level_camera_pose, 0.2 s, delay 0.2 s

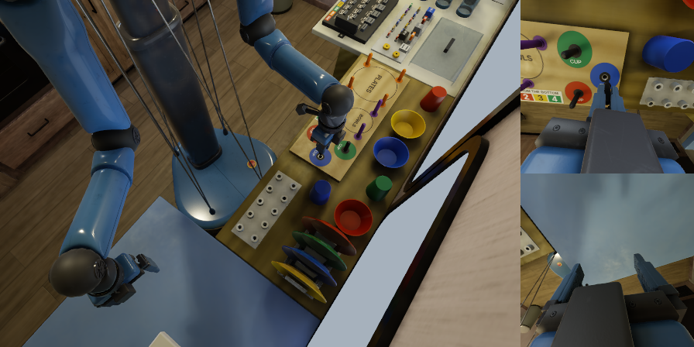R -312 727 52, 0 100 0, -75 0 -66, 94. L 164 820 448, 0 100 -1, -67 -1 -74, 12. Base. Camera 1671, -3 91 40, 100 3 0
R422682263500600500425500434094 L541705362500600499433499426012 B500500500

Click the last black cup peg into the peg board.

L542708363500600500434500425000
